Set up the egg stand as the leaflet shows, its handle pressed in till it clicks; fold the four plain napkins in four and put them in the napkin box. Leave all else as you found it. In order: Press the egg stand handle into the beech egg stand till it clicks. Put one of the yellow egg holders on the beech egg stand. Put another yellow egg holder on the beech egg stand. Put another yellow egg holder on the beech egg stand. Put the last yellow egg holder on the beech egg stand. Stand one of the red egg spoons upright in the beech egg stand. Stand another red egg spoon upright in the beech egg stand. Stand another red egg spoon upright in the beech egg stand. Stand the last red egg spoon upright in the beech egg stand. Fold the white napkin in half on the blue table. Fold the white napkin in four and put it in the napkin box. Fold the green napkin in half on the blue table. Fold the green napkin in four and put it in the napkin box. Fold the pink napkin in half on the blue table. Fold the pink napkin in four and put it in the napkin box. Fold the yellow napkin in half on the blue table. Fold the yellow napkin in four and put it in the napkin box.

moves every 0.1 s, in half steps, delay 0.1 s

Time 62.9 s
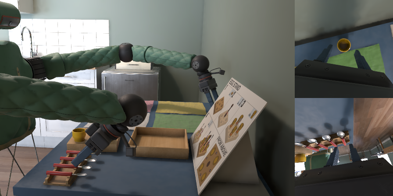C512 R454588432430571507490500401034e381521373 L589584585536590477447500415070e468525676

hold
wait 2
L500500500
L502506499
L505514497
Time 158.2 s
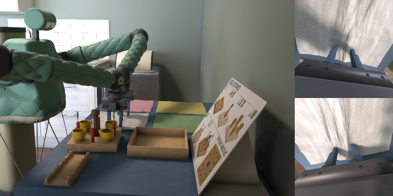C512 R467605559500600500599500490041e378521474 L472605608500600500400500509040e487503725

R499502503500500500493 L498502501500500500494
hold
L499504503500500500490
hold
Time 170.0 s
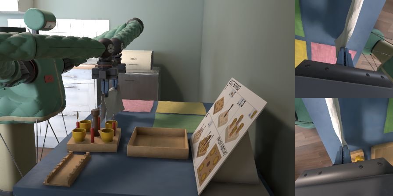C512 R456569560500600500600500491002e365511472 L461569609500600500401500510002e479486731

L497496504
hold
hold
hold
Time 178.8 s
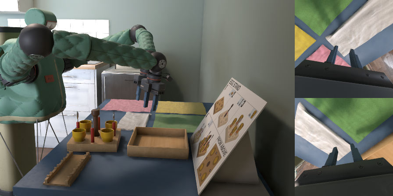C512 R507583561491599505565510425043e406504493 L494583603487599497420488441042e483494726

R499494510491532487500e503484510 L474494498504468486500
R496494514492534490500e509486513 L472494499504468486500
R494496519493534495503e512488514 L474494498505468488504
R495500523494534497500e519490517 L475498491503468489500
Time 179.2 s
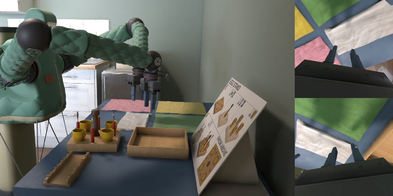C512 R506583564498600500545501410046e404500494 L488583602497600498436497423046e479484722

R490502528496534500500 L473500480501468490500
R487504530498534505500 L475504471500468491500
R485506531498534508500 L477506462499468489500
R485506535498534508500 L474508457497468490500e487484434
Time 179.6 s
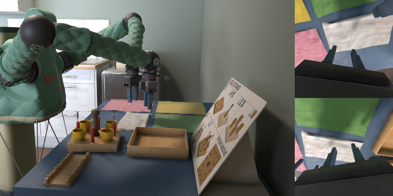C512 R504584570495600500523501403046e408497498 L484584596504600499454501411046e475477713

R485506535499534507503 L474506457495466491503e484484433
R485506535499534507500 L475506459495466491500e485488435
R485508535498534508504 L475510459496468493504e486492433
R487520530499528507500 L482522467497474495500
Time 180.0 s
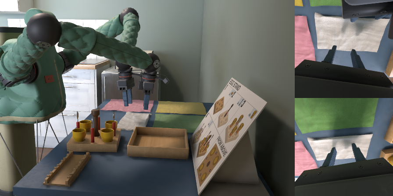C512 R501586577489599501498500400050e411495502 L479587587511599498477500403046e470471700

R490538524500522504500 L487538475497480495500
R494554515499512503500e529524511 L492554486498490496500
R498560508e529526511 L495560496499496498500
R497548504500502500500 L496548502
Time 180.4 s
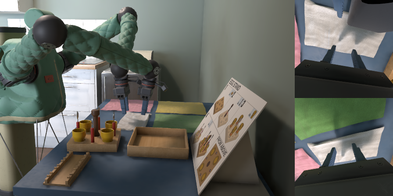C512 R500598580486599502487500401050e416498504 L477598583513599498487500401050e470474690

R498528501 L497526504
R496510502 L496510502
hold
hold
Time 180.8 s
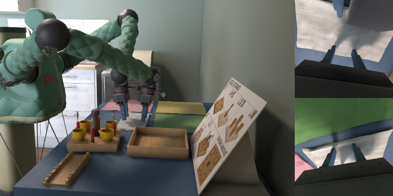C512 R500602580487599502487500401050e416500504 L477602583513599498487500401050e471476689

hold
hold
R499500503 L499500503
R499502503 L499502503
R498502501 L499502503
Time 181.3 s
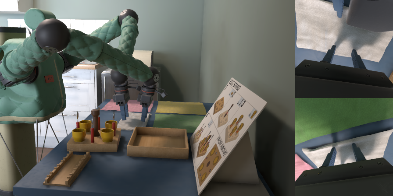C512 R500602580487599502487500401050e417501504 L477602583513599498487500401050e471476689

R496502502 L500502500
R496504502 L498504501
R496504502 L499504503
R498504501 L499502503
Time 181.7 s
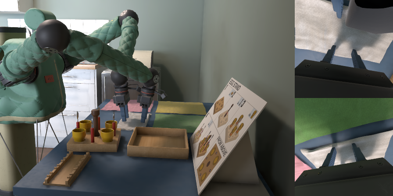C512 R499604580487599502487500401050e417501503 L477604583513599498487500401050e471477689

R499504503 L501502502
R499504503 L499504503
R496504502 L499504503
hold
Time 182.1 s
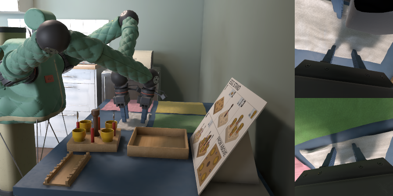C512 R499604580487599502487500401050e417502503 L477604583514599498487500401050e472477688

hold
R498504501
hold
R498504501500500500490 L499504503500500500490
R498504501500500500490 L499504503500500500490
R498504501498500501490 L499502503500500500490
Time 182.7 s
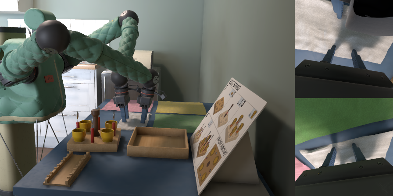C512 R499604580487599502487500401047e417502503 L477604583513599498487500401040e472478688

hold
R498502501500500500490 L498504501500500500490
L498504501500500500490
R498502501500500500503 L498504501499500498503
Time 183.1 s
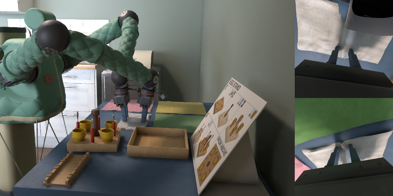C512 R499604580487599502487500401031e417502503 L477604583513599498487500401031e472478688

L499502503
R496504502498500501492 L499502503500500500492
R496502502498500501490 L499504503500500500490
L498504501500500500490
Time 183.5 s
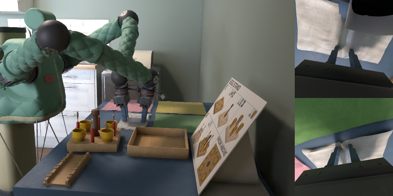C512 R499604580487599501487500401023e417502504 L477604583514599498487500401033e472477688

R498502501
R498504501 L498502501
hold
R498502501500500500490 L499504503500500500490
R498502501500500500490 L499504503500500500490
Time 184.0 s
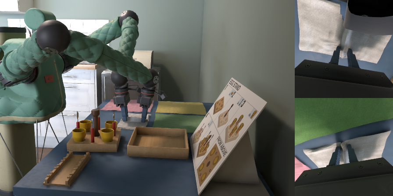C512 R499604580487599502487500401023e417502503 L477604583514599498487500401023e472478688

R498504501500500500490 L499504503498500501490
hold
R498502501498500501493 L499504503500500500493
R498502501498500501493 L498504501500500500493
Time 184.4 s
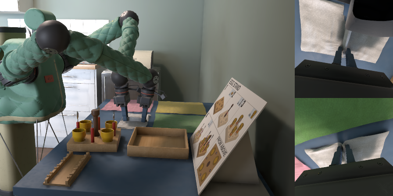C512 R499604580487599502487500401005e417502503 L477604583513599498487500401005e472478689

hold
R498504501
R498504501500500500500
hold
R498502501
hold
hold
R498504501
L498502501
R498502501
L498504501
hold
R498504501
hold
hold
R498502501
hold
hold
R498504501
hold
hold
R498502501
hold
hold
R498504501
hold
hold
R498502501
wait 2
R498504501
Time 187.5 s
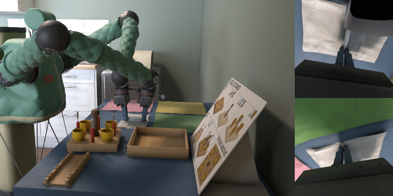C512 R499604580487599502487500401005e417502503 L477604583513599498487500401005e472478689

hold
hold
R498502501
hold
hold
R498504501
hold
hold
R498502501
hold
hold
R498504501
hold
hold
R498502501
hold
hold
R498504501
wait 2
R498498501 L499500503
R498490501 L499492503499500498500
R498476501500500500495 L496478502
R499460503 L496462502499500498495
R501448502 L497448504
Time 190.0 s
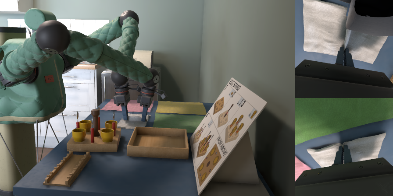C512 R500602580487599502487500401003e416500503 L477602583514599498487500401004e471476690

R501446502 L497444504502502499500e496488509
R503446501 L501446502e495490507
R504444500501500502500 L502446499500500500500e496492509
R504444500 L503444501e500494512
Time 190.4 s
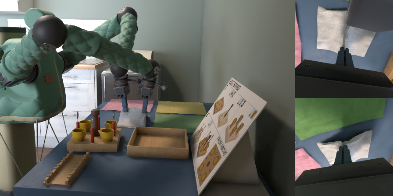C512 R500590580487599502487500401002e414496503 L478591583514599498486500401003e468471694

R505444502 L503444501e500494512
R505444502 L504444503e499496510
R505446502 L505446502e500498509
R510448501 L510448501e502500508
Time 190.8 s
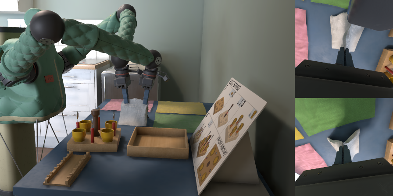C512 R501579579486599502487500401002e412492504 L479579583515599498486500401003e466466698

R516454505 L515456503
R526462506 L523462505
R533470507499498498500 L532468505500498500500
R543478508 L540476506
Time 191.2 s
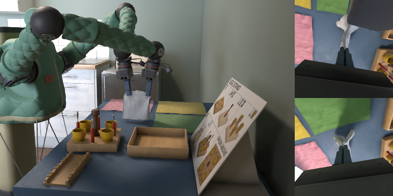C512 R507570580486599502487500401002e414490507 L484570583514599498487500401003e466466701

R546482509500498500500e540504535 L543482508500498500500e514520501
R549484510500498500500 L549484510500498500500e513520499
R550482512 L550484509500496500500e515522499
R550482512499498498500 L548484508e518524499
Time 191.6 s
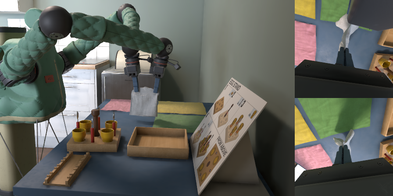C512 R516567581486599502488500401002e420489513 L494567584514599498488500401003e467467703

R550484512499496498500 L548484508e517524498
R544486510 L543486508500498500500
R538488507 L536488508
R526490506 L526490506
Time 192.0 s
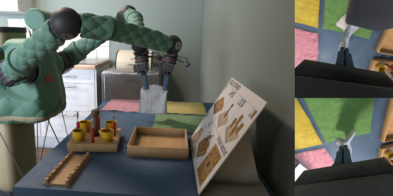C512 R527564583486599502490500400002e426490520 L504564585514599499490500401003e469470704

R515492506 L514492504
R506494503 L504494503499498498500
L499496503
L497498504500500500500
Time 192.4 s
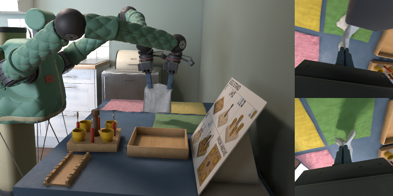C512 R530564584486599502490500400002e427490521 L507563586515599499491500400003e469470704

hold
hold
hold
hold
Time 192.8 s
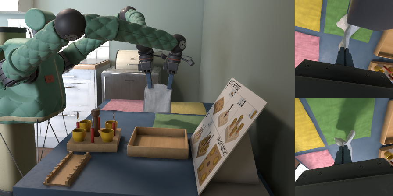C512 R530564584486599502490500400002e428490521 L507564586514599499491500400003e470470704

hold
hold
R499500503500498500500 L498500501
R501506502 L500506500
R503516501 L501516502
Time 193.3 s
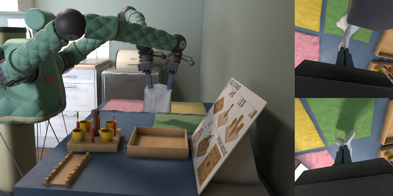C512 R530564584486599502491500400002e428491521 L507564586514599499490500400003e470470704

R504522503 L502522504
R504526503 L504526503e515524485
R504524503499500498500 L504524503e515524485
R501516502 L501516502e514524488
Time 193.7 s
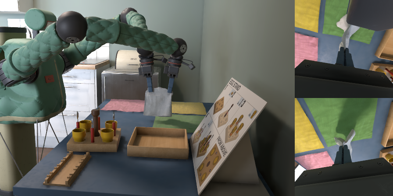C512 R531570584486599502491500400002e429493521 L508570586514599499490500400003e471473703

R501508502 L498508501e512522489
L498502501e510518490
R499498503
hold
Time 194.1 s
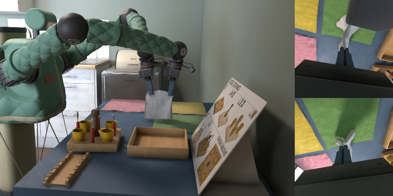C512 R531572583486599501491500400002e430494521 L509572585514599499491500400003e472473702

hold
hold
hold
hold
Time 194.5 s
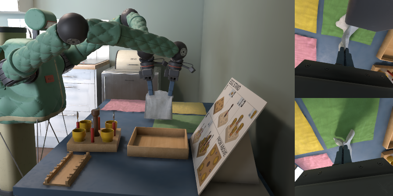C512 R531572584486599501491500400002e430494521 L509572585514599499490500400003e472473702

hold
B501495500
B504485500
B506473501
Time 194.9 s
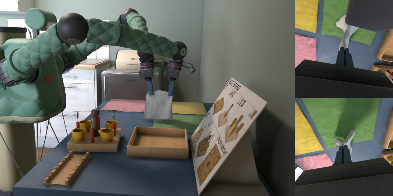C512 R531571582486599501491500400002e430494518 L509572583514599498490500400003e472473699

B508463501
B511455501
B512450501
B512446501
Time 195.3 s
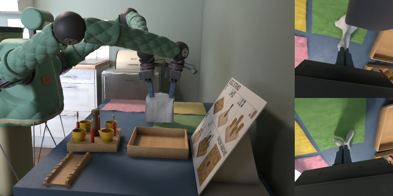C512 R532572565486599501491500400002e430494500 L509572567514599499491500400003e472473681

B512447501
B512451501
B511455500
B508464500
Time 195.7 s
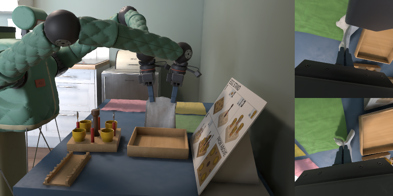C512 R532572544486599501492500400002e431494479 L509572545515599499491500400003e472473660

B506475500
B503487500
L498494508
hold
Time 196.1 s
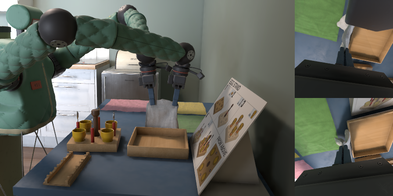C512 R532572534486599501492500400002e431493472 L510572536514599499491500400003e472473654

hold
hold
hold
hold
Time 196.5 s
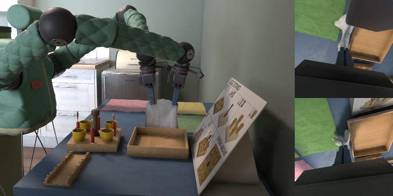C512 R532572535486599501492500400002e431494472 L509572537514599499491500400003e472473653

hold
hold
hold
hold
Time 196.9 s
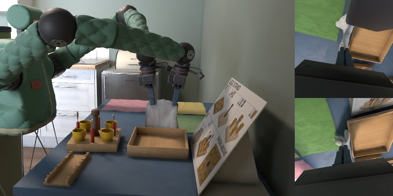C512 R532572535486599501492500400002e431494472 L510572537514599499491500400003e472473653

hold
hold
hold
hold
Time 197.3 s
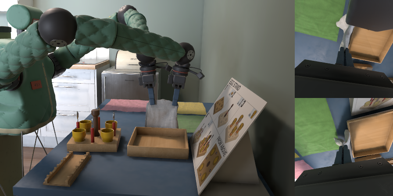C512 R532572535486599501492500400002e431494472 L510572537514599499491500400003e472473653

hold
hold
hold
hold
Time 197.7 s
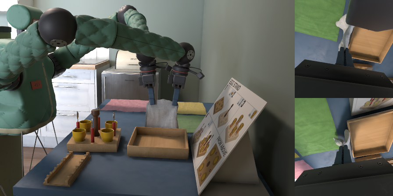C512 R532572535486599501492500400002e431494472 L510572537514599499491500400003e472473653

hold
R497496499 L497498499
R496496493 L496498493499500498500
R495498482502500499500 L496498484
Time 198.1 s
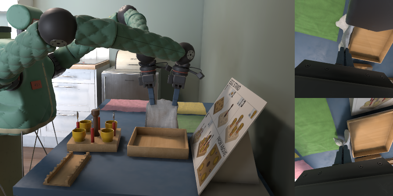C512 R532572534486599501492500400002e431494471 L510572536514599499491500400003e472473653

R495498475504500498500 L495496475498500496500
R496498468504500498500 L493498467
R494498464504500498500 L493498463496500497500
R493500463504502498500 L493498463495500496500e503516460
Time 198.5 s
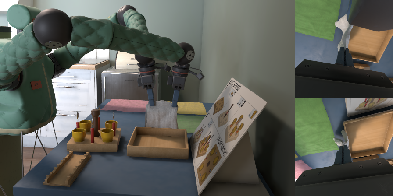C512 R531572528487599503492502400002e427496466 L509572530516599498491499400003e472475647

R493498463504502500500 L493498463e499514457
R493498463504500500500 L493498463497500495500
R494500464504500498500 L494502464
R496504463505500497500 L494502464498500496500
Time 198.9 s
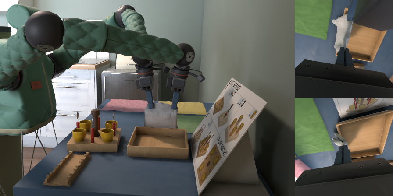C512 R530573520488599507491506401002e423498460 L508573521519598496491498400003e470475640

R495504466506500499500 L494506464
R494506464506500499500e496522484 L494506464
R495506466506500499500 L495508466
R495508466509500500500 L493510467e503528455
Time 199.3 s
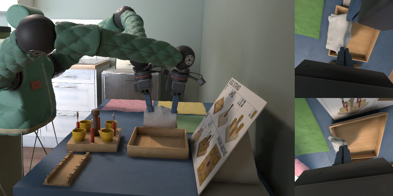C512 R529575511489599512491511401002e419501455 L507575512520598496491497400003e470478632

R496512468509500500500 L494514469e502530453
R494516469508500498500 L494516469502500499500
R495518473508500498500 L495518471
R495520475509500500500 L495520473504500498500
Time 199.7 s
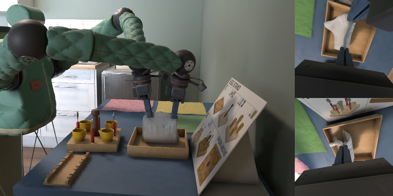C512 R529578504490598518491517402002e416505450 L506579506520598496491498400003e469481624

R497522474509500500500 L496522477506500499500
R496524477508500498500 L495524478506500499500
R496526477508500498500 L496526480506500499500
R496526480508500498500 L496526480508500498500
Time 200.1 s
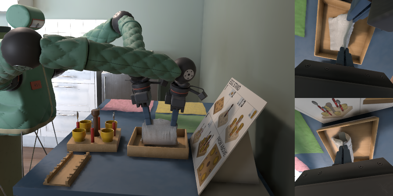C512 R528584498490597524491523403002e414511446 L506584500521598501491502400003e469486616

R496530480509500500500 L497528481509500500500e505556451
R497530481507500501500 L495530482507500501500e515568460
R498530483506500499500 L499530485506500499500e512564464
R498530488506500499500 L497530486506500499500
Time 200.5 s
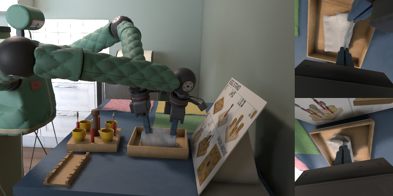C512 R528591494490595530491529405002e412517443 L505591496521598506491508401003e470494609

R495530487506500499500 L495530487506500499500e508562464
R495528487506500499500 L496528489e514568472
R499526489 L498524492504500498500e511560474
R499516494502500499500 L497516495e503544473
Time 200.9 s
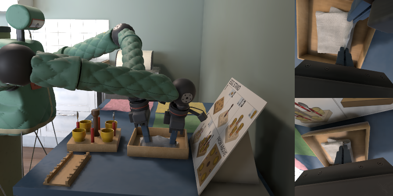C512 R527598490491594534492533406002e411521441 L505598493522597510491512401003e471503605

R498506496502500499500 L496508497502500499500e498532476
R497500499 L497500499
hold
hold
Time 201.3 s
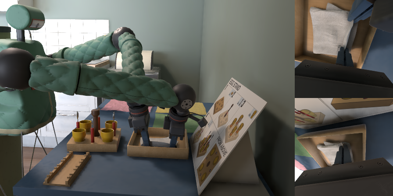C512 R527600489491593535492534406002e411522441 L505600491522597512491514401003e471504604

R499498503
hold
hold
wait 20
R499490503 L497492504
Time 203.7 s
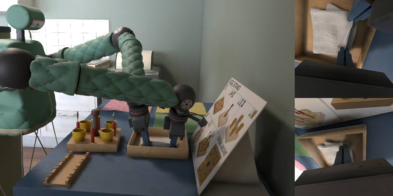C512 R527600490491593535492534406002e411522441 L505600491522597512491514401003e471504604

R499484503496500500500 L498484505498500501500
R498472505491500500500e518488515 L499472507496500500500
R499460510489500501500e520480519 L499460510494500501500
R500448512489500501500e519472522 L497450511492500502500
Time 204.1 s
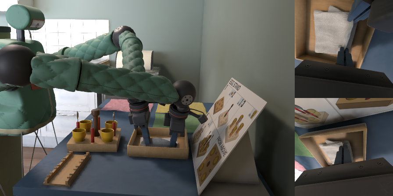C512 R527595490490595530492530405002e412518442 L505595492522597509491511401003e471501607

R500444512487500501500e519474522 L500444512490500503500
R500440512485500501500e520474523 L500442512489500501500
R500442512485500501500e521474525 L500444512491500500500
R501446513487502501500e523476526 L499446514492500502500
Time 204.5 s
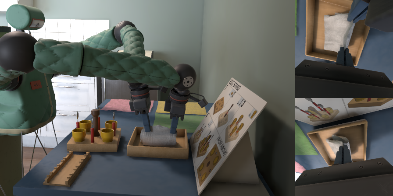C512 R527584492490597521491520402002e413510446 L505584494521598502491504401003e472495614

R501446518487500501500e522474527 L501446518494500501500
R501450527489500501500e525476529 L501450527494500501500
R502452533489500501500 L500454534496500500500
R502456538491500500500 L503454539496500500500
